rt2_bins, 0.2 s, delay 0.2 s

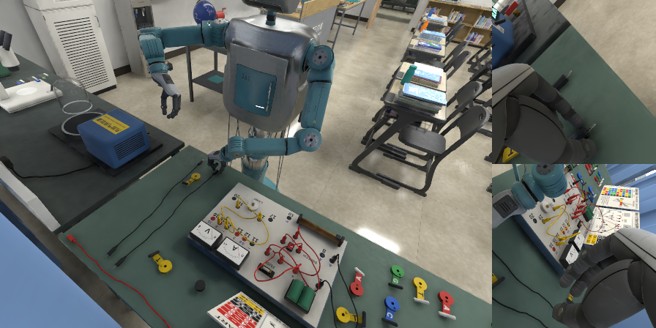R 490 -151 302, 34 -3 -94, 9 100 0, 18, tips 15 30 124, 24 63 126, 7 63 125. L 388 -1 15, 0 0 -100, -3 100 0, 8, tips 15 -30 124, 15 -64 126, 6 -43 75. Base. Camera 1007 478 793, -64 -35 -68, -54 84 8

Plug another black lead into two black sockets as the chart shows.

0 128 128 128 128 128 128 207 128 128 128 128 128 128 128 128 128 128 128 126 128 128 128 255 128 126 128 128 132 128 128 128 128 128 128 128
